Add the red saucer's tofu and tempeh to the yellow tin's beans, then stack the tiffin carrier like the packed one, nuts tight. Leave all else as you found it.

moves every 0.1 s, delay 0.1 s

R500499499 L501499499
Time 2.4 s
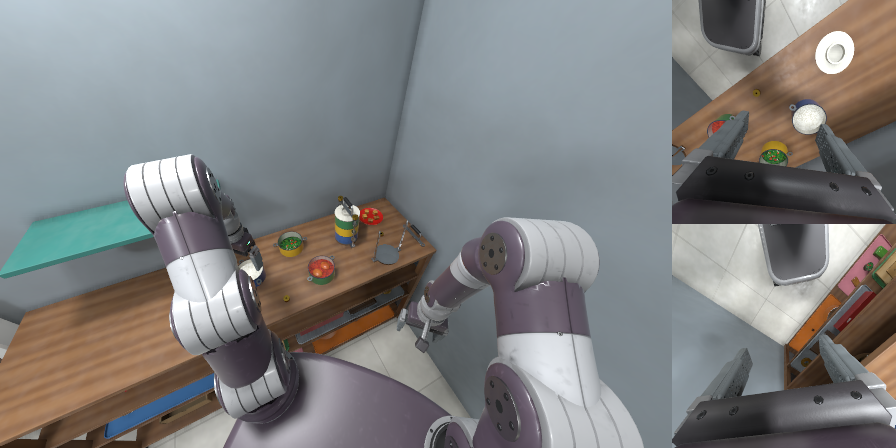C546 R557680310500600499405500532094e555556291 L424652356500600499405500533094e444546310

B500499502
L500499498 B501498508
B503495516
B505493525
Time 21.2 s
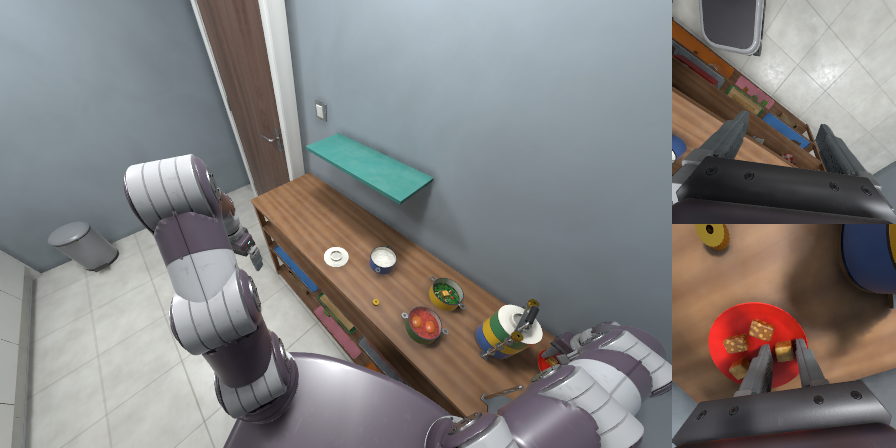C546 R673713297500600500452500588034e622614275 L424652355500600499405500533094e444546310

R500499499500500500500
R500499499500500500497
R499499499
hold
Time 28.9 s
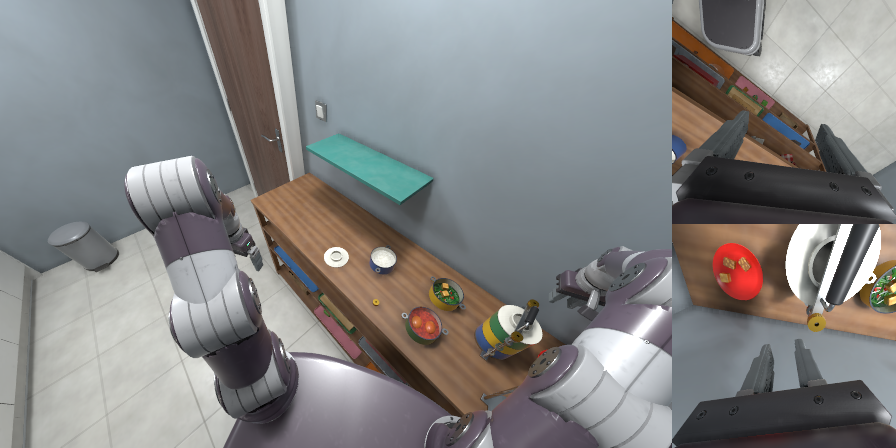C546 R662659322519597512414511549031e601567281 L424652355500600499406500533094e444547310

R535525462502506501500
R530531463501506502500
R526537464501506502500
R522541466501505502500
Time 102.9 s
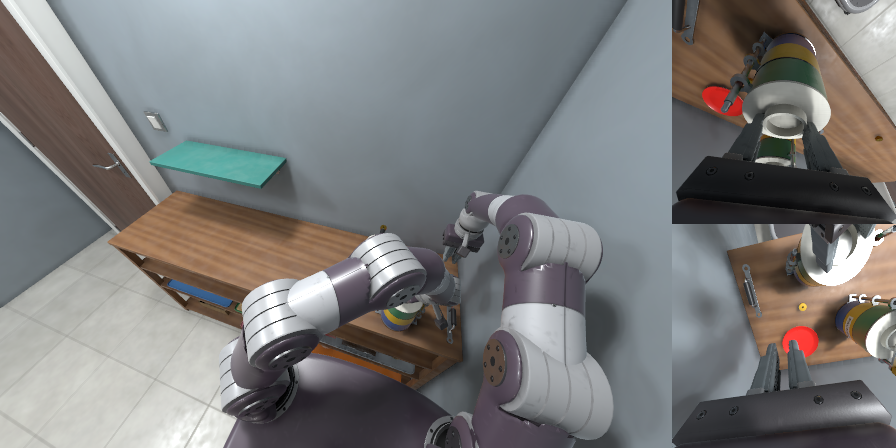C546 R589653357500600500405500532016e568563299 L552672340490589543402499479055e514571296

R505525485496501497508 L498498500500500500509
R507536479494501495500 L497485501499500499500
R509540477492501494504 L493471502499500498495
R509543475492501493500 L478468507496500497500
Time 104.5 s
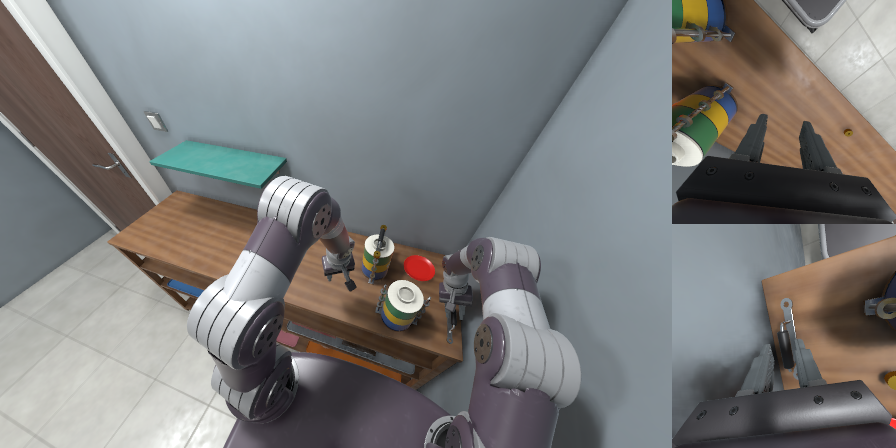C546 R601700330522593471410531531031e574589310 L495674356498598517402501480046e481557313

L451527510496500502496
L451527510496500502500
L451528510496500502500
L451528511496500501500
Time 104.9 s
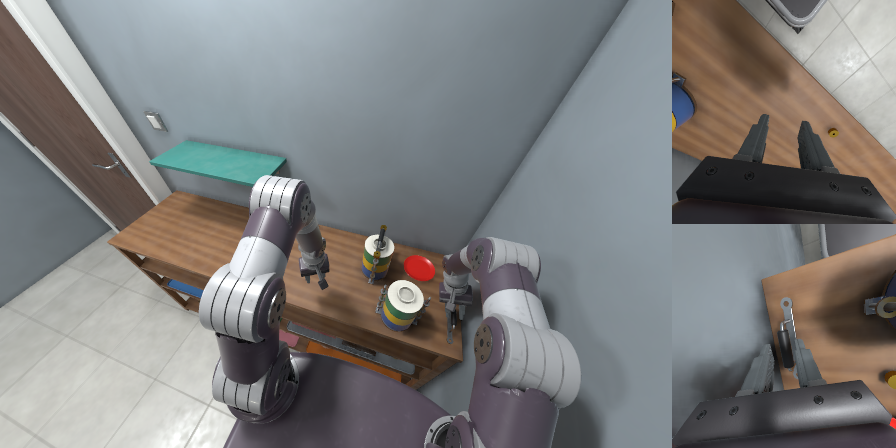C546 R601700330522593471410531531031e574589310 L475686360496599511402498481042e473564325

L451528511496500501500
L451526513497500501500
L452526513497500500500
L452525514497500499500
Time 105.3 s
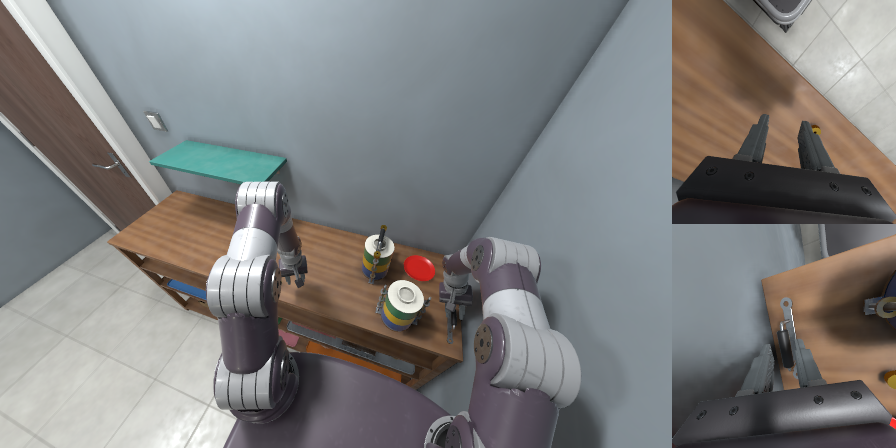C546 R601700330522593471410531530031e574589309 L455697365496600505402497481042e460573336

L454524515497500499500
L462521513498500498500
L474517509499500498500
L487510505499500499500
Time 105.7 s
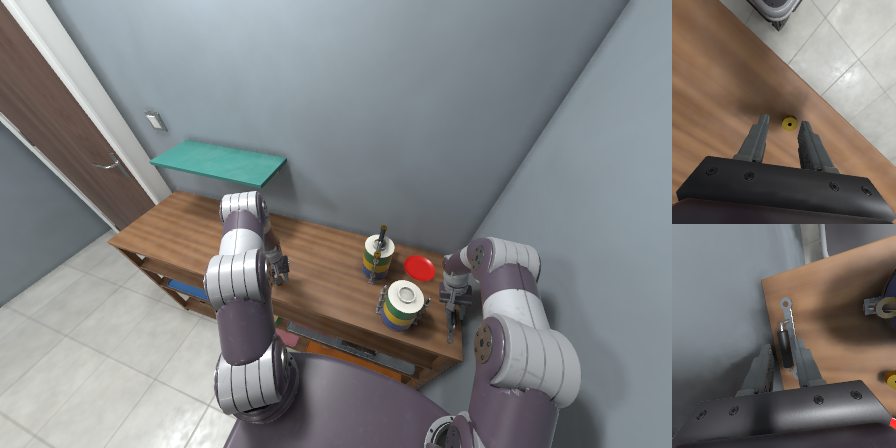C546 R601700330522593471410531530031e575589309 L439707371500600500402500481042e446585342

hold
hold
hold
hold
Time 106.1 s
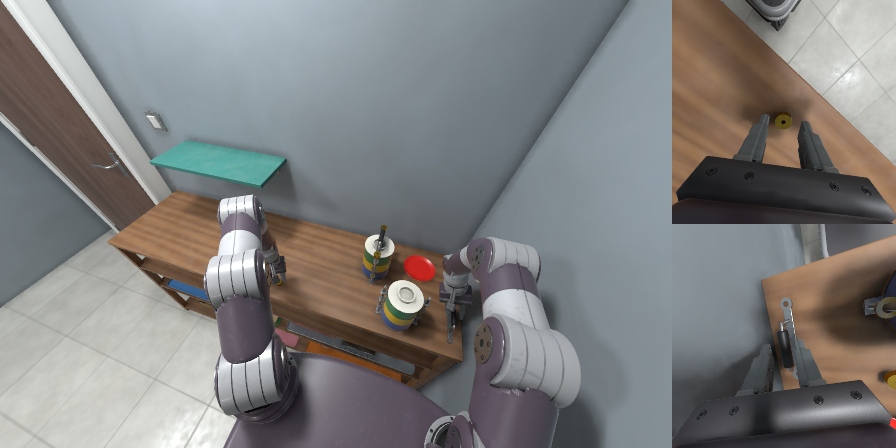C546 R601700330522593471410531530031e574589309 L436709372500600500402500481042e443588343

hold
hold
L501499499
hold
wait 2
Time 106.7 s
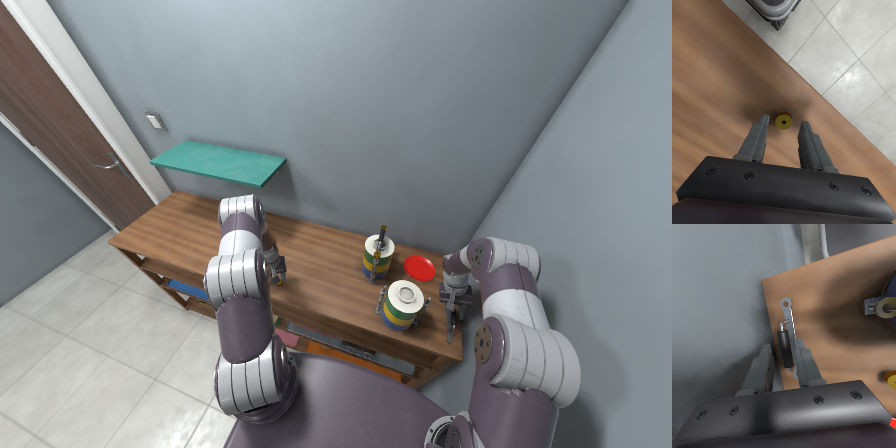C546 R601700330522593471410531530031e574589309 L437709372500600500402500481042e444588343

R503508498
R506516497
R507519497
R506517498
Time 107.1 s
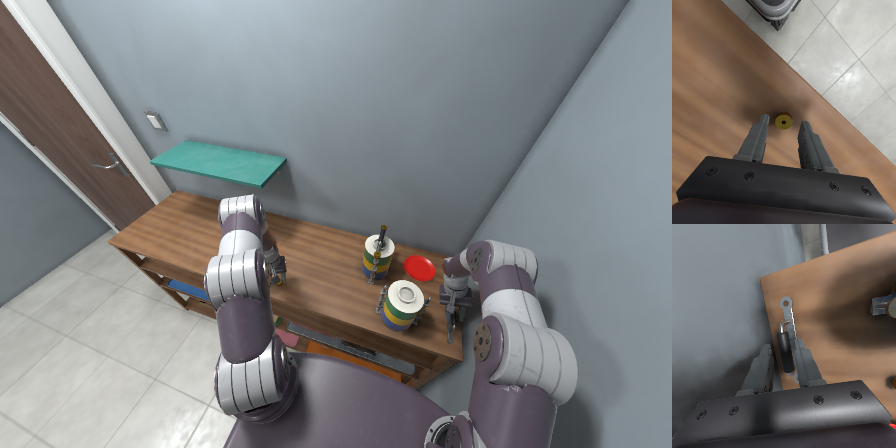C546 R602704329522593470410531530031e576592310 L437709372500600500402500481042e444588343

R505516497
R505514497
R503508498
hold
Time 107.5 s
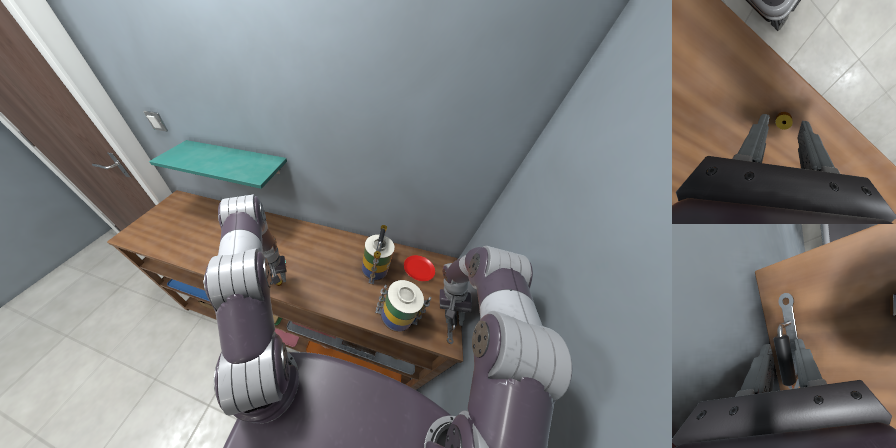C546 R604711329522593471410531530031e577597311 L437709372500600500402500481042e444588343

hold
R500499499500500500469
hold
hold
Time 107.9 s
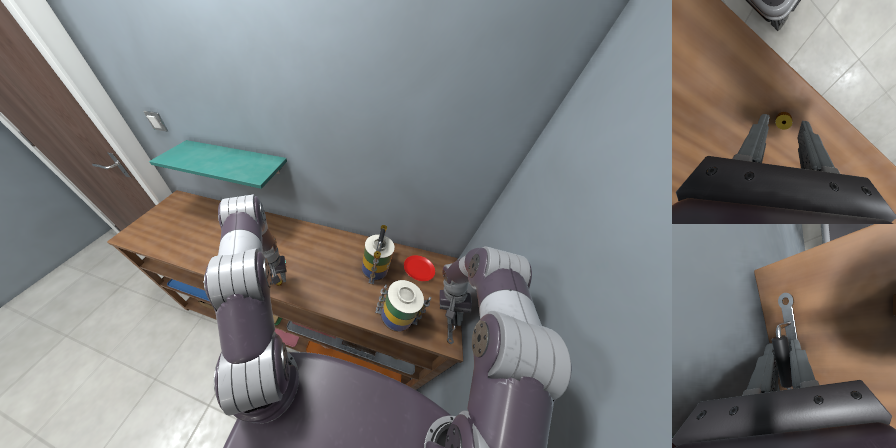C546 R604711329522593471410531530021e578598311 L437709372500600500402500481042e444588343

hold
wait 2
R497486503501495501500
R493471508502489502500
R485462516504481503500
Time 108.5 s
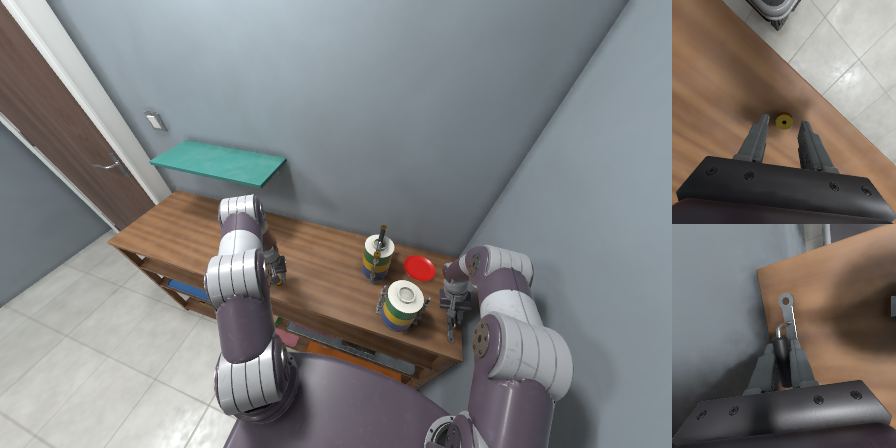C546 R603707330523593473408530526020e577596311 L436709372500600500402500481042e443588343

R479461522504475504500
R476459525504471504500
R475456524503469504500
R475453521502468503500
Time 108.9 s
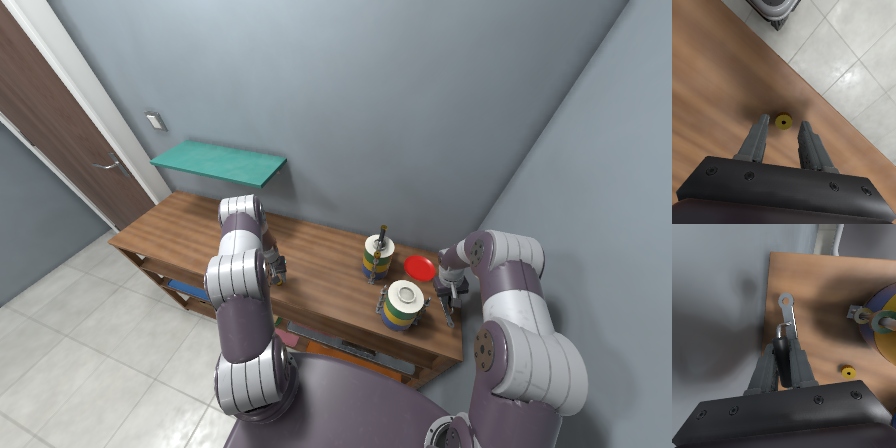C546 R595691339525596487403525493021e570581308 L437709372500600500402500481042e444588343

R474452518501467501500
R471453514500467500500
R469455510500467499500
R466459506500467498500
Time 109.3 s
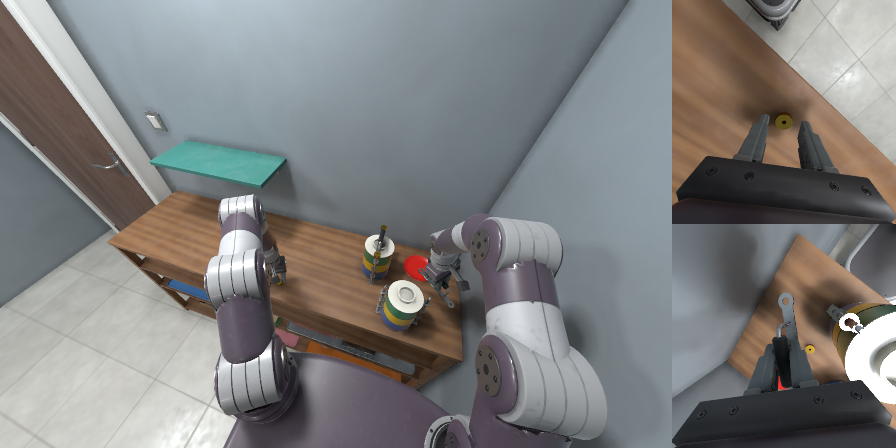C546 R584672347527596501416524450021e561566301 L437709372500600500402500481042e444588343

R462464503500467496500
R457473500500468495500
R456482497501470495500
R462493496501475495500
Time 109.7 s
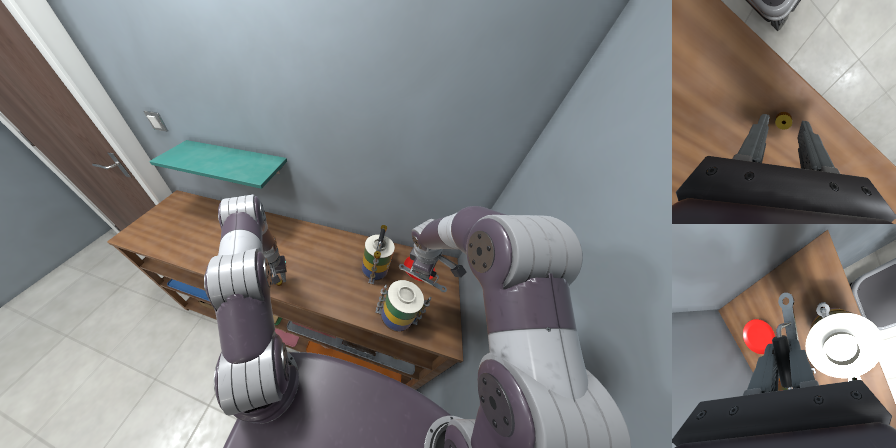C546 R568659348529595514449528419020e552555292 L437709372500600500402500481042e444588343

R472501496501481496500
R485503498501489498500
hold
hold
